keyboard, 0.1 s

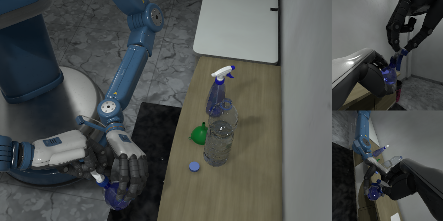R -208 915 499, 42 90 -12, 74 -26 62, 10, tips 24 54 176, 33 85 176, 8 86 178, -14 59 80, -31 59 73. L -152 1024 486, -13 50 -85, -65 61 46, 66, tips 21 -22 176, 30 -108 178, 5 -111 178, -18 -105 172, -39 -106 155. Camera 1151, 0 79 61, 100 0 0

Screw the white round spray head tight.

R> d1 w1 i2 e4 l1 x10 L> x14
